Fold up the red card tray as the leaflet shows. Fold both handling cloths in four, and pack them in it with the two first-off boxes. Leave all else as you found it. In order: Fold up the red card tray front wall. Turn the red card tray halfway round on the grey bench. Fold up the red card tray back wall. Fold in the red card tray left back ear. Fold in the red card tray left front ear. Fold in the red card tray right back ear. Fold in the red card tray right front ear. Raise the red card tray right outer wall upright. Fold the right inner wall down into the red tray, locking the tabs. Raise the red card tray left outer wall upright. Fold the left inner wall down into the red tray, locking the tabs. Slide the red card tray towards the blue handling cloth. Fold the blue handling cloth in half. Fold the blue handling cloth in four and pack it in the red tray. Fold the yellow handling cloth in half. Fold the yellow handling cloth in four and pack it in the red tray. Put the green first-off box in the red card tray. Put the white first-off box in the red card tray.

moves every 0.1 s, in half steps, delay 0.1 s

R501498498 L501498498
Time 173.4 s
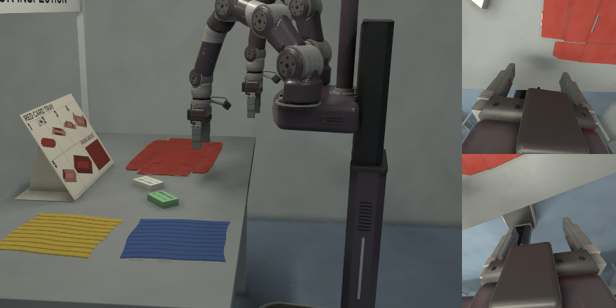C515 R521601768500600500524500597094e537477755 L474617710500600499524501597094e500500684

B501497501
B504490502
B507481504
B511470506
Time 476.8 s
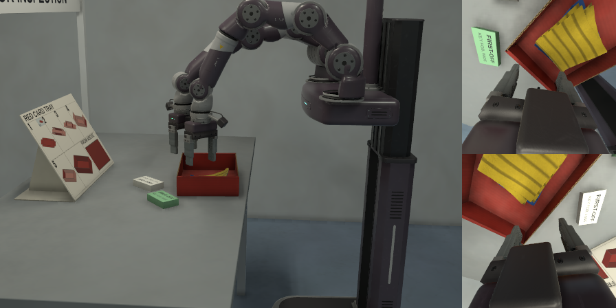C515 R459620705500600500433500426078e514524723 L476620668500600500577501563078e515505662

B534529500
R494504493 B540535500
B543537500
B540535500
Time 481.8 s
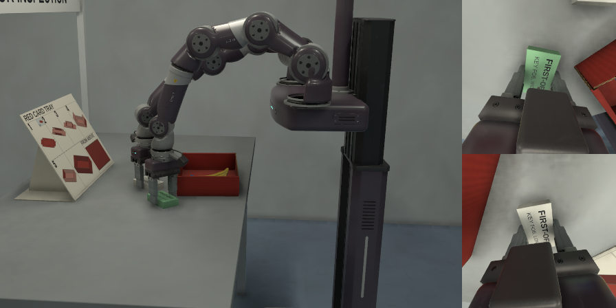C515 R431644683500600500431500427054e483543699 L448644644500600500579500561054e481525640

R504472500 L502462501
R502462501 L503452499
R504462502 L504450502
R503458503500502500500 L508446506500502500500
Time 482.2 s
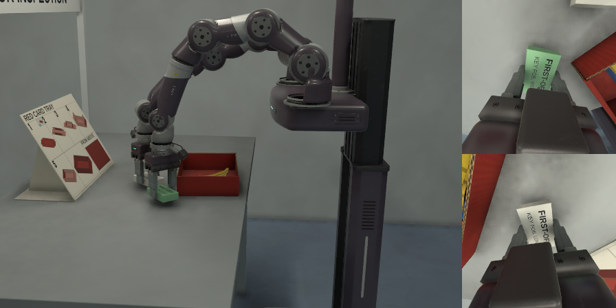C515 R431640683500600500431500427054e483538699 L448638644500600500579500561054e482519639

R505458504500506500500 L515446511500506500500
R510458507500510500500 L522450519500510500500
R513460510500514500500 L530456527500512500500
R512462512500518500500 L537468534500514500500
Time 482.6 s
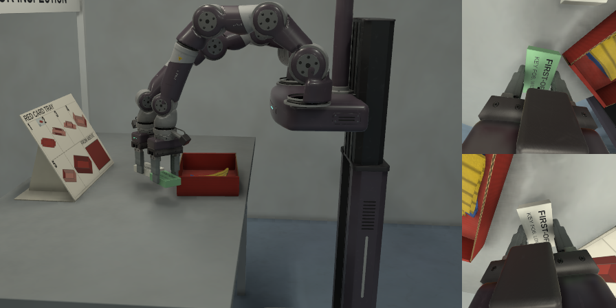C515 R432631684500600500428500430054e484529700 L451627647499600500582500558054e486509640

R516470514500520500500 L544480544501516498500
R518478513500522500500 L546490549501518498500
R518486513500524500500 L546494554500518500500
R517492512500524500500 L549498556500518500500
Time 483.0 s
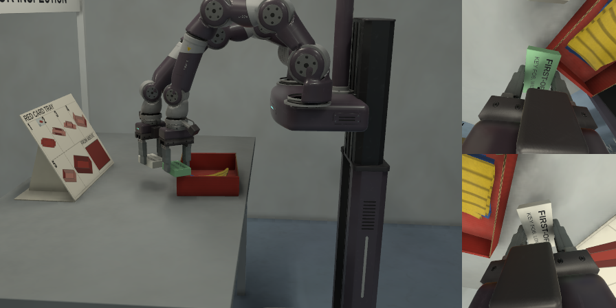C515 R435625686499600500419499441054e486522702 L459622655500600500588500548054e491503646

R517496510501524498500 L551498556500520500500
R517496510501524498500 L547498556500520500500
R517498510500524500500 L547498556501520498500
R517496510500524500500 L548500555501520498500
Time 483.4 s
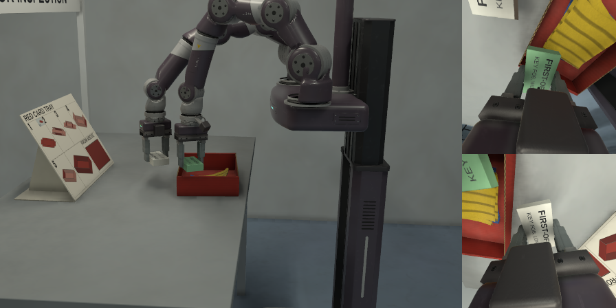C515 R438624689500600500410500457054e487519703 L469622667499600499594501535054e496501655

R517496510500524500500 L548500553501518498500
R517498510500522500500 L545498551500518500500
R516498509500522500500 L545498551502518501500
R516496509500520500500 L542500548503516499500
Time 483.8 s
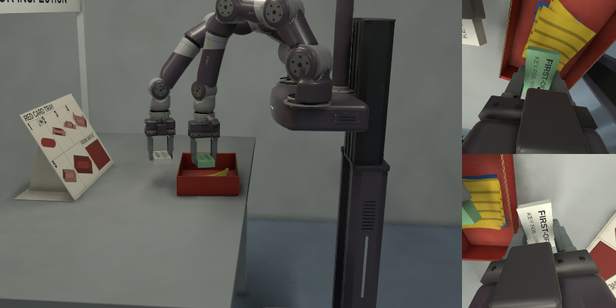C515 R441624691500600500404500474054e488516704 L479622679500600499598501521054e502501663

R515496507500520500500 L539504544501516498500
R515498507500518500500 L536508541500514500500
R513498506500516500500 L534510537502514501500
R513498506500516500500 L532510532503512499500
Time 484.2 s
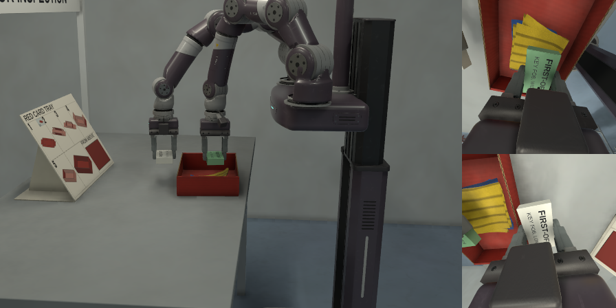C515 R444624693500600500401500488054e489514705 L487623689500600499600500510054e507502670

R511496505500514500500 L527510528501510498500
R507496503 L517508516500506500500
L506502505
hold
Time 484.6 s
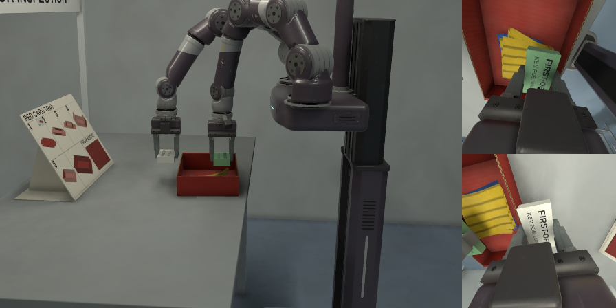C515 R446623694500600500400500498054e490513706 L492626694500600500600500502054e510504675

hold
hold
L501506498
L499514497
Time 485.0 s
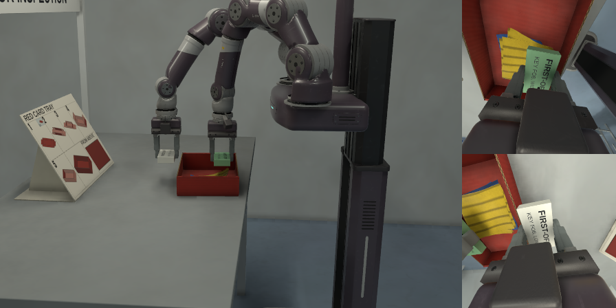C515 R446623694500600500400500497054e490513706 L492626694500600500600500502054e510504675

L499518497
L498520499
L501524498
L501526498
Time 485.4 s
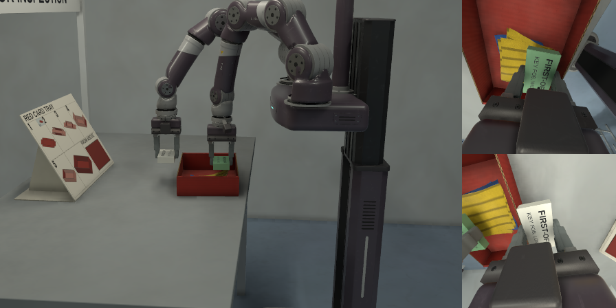C515 R446623694500600500400500497054e490513706 L491630694500600500600500502054e509507676

L503528499
L503526499
R503498499500502500500 L503524499
L503522499
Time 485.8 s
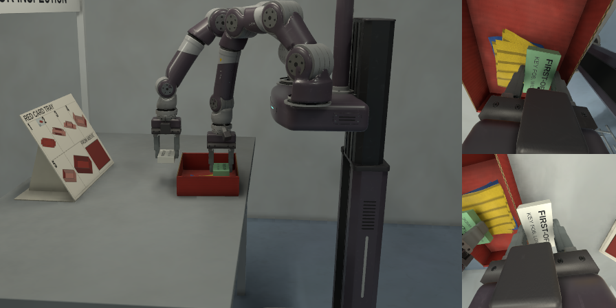C515 R446623694500600500400500497054e490513706 L491636694500600500600500502054e507513677

L501520498
L501518498
hold
hold
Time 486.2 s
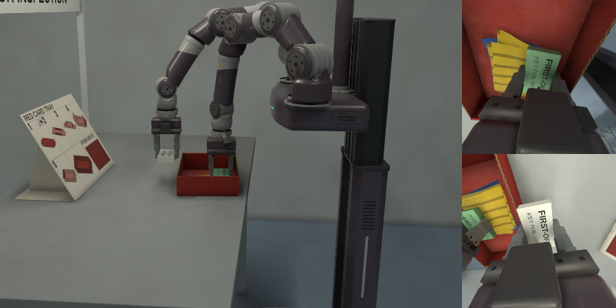C515 R446623694500600500400500498054e490513706 L491641694500600500600500502054e507517678

L503500499
hold
L503502499500500500507
L503500499
L501498498
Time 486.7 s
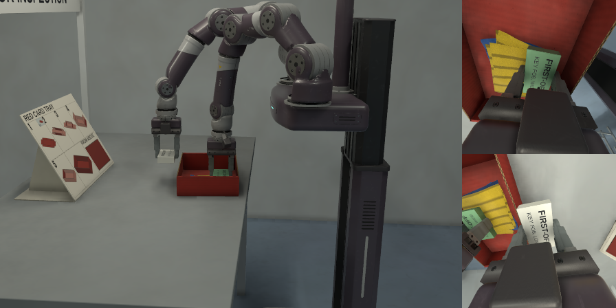C515 R446623694500600500400500498054e490513706 L491641694500600500600500502059e506517678

hold
hold
hold
L502496501
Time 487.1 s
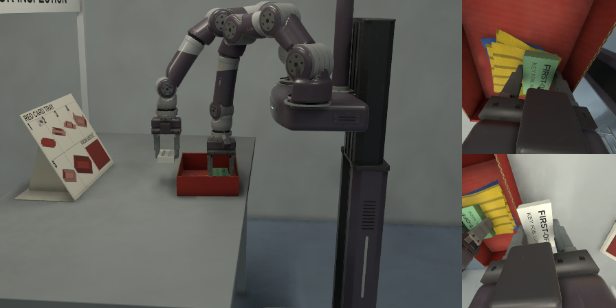C515 R446623694500600500400500498054e490513706 L491641694500600500600500502061e506517678

L502492501
L503486499
L503472499
L503460499
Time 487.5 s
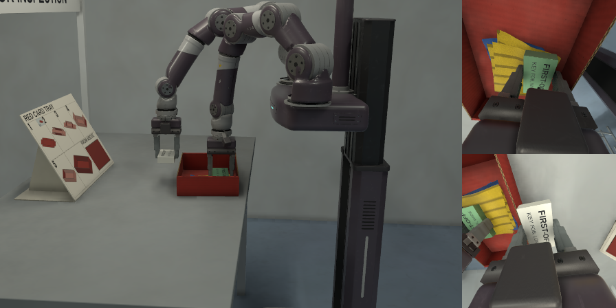C515 R446623694500600500400500498054e490513706 L491640694500600500600500502061e507516678

L503452499
L501448498
L501450498
L501456498
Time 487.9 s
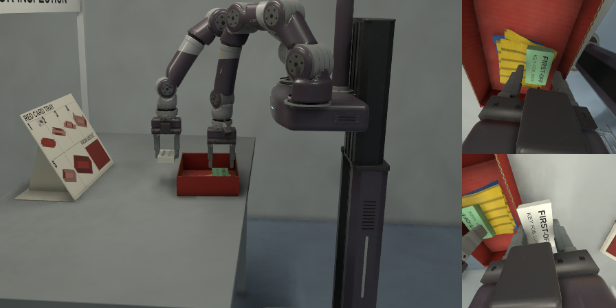C515 R446623694500600500400500498054e490513706 L492630694500600500600500502061e509508676

L503474499
hold
hold
hold
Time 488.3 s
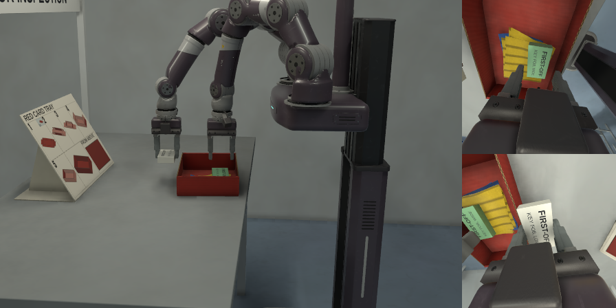C515 R446623694500600500400500498054e490513706 L492624694500600500600500502061e510503674

R512498499 L502486481
R521498498 L501476463
R528498497 L499472449
R530498496 L497476439
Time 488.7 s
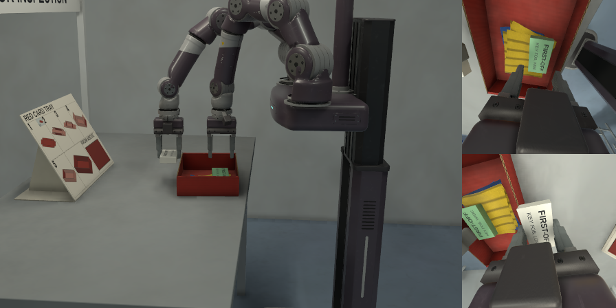C515 R448623694500600500400500498054e491512705 L491621689500600500600500502061e510500672

R533498495 L494482431
R537500497 L492486426
R537498497 L492488422
R538500498 L491490419
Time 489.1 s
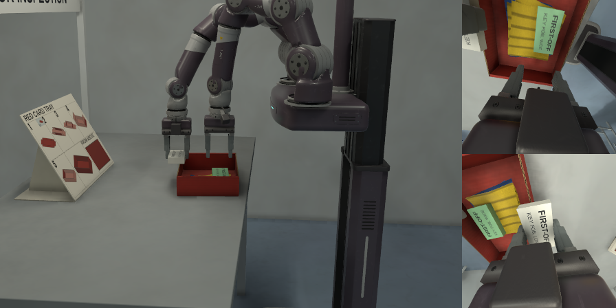C515 R455624694500600500400500498054e494509705 L490618675500600501600500502061e508495662

R539500496 L489490418
R539500496 L489488418
R538500498 L488488420
R536502499 L491490423497500501500
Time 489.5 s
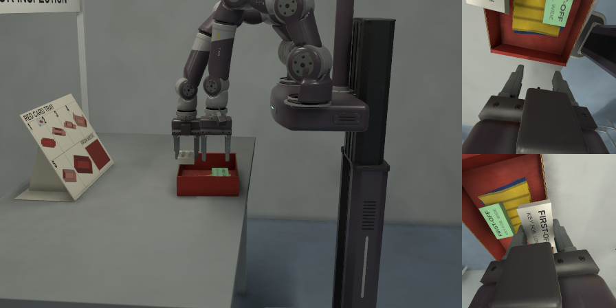C515 R463624693500600500400500498054e497506704 L488615658500600501600500502061e505491651

R531506499 L489490427
R529510498 L491490432
R522512499 L492492439
R520514500 L495494449e501498463
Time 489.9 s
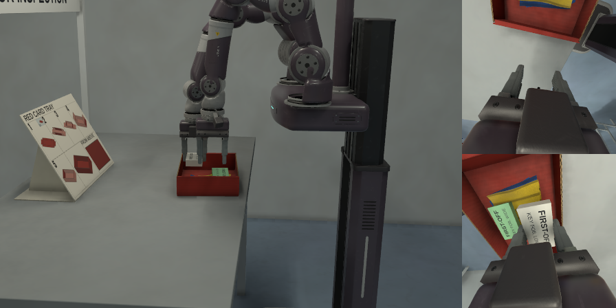C515 R470626693500600500400500498054e499506703 L485613643500600501600500502061e503489640

R511520501 L496496470e503500479
R504524500 Le501500494
R502526501
R502526501 L502498501
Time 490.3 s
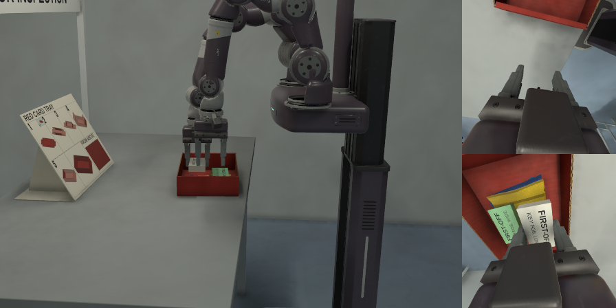C515 R471631692500600500400500498054e499509702 L485613637500600500600500502061e504488635

R502528501
R502526501
R502522501
R500518500
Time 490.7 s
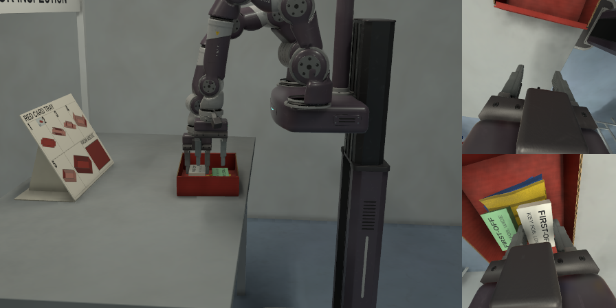C515 R471637693500600500400500498054e496514702 L485613637500600500600500502061e504488635

R502516501
R502510501
R503506499
R503504499
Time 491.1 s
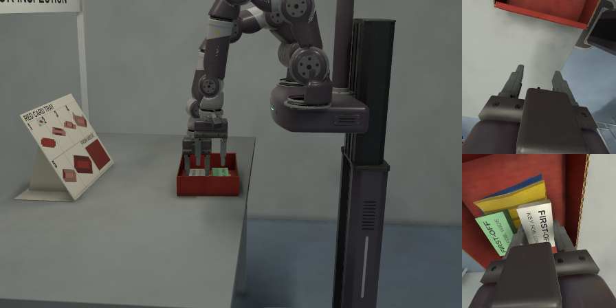C515 R471640693500600500400500498054e495518701 L485613637500600500600500502061e504488635

hold
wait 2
R502500501
R502502501
R502502501
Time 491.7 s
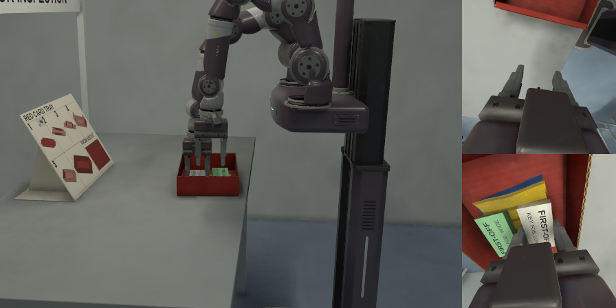C515 R471641692500600500400500498054e495518701 L485613637500600500600500502061e504488635

R500502500
hold
hold
R502498501
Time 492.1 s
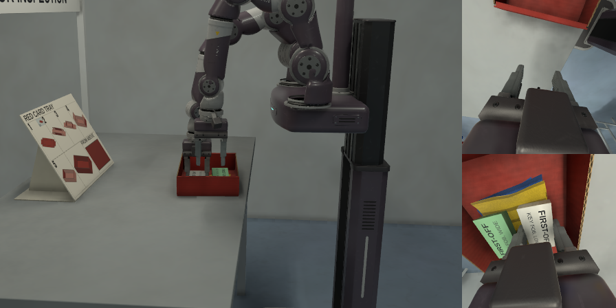C515 R471642692500600500400500498054e495519701 L485613637500600500600500502061e504488635

hold
R502498501500500500507
hold
hold
hold
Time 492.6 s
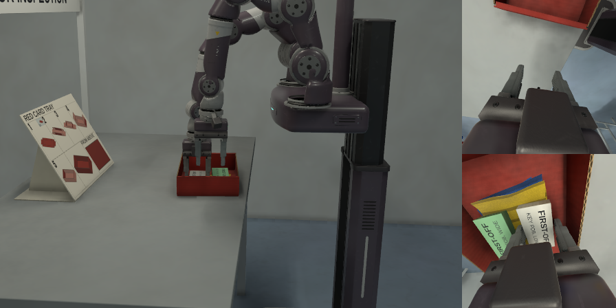C515 R471641692500600500400500498061e495519701 L485613637500600500600500502061e504488635

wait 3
R502492501
R502484501
R502472501
R502462501
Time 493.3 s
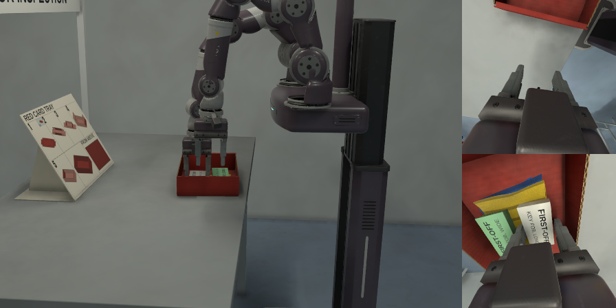C515 R471639693500600500400500498061e495518701 L485613637500600500600500502061e504488635

R502452501
R502446501
R502444501
R503446499
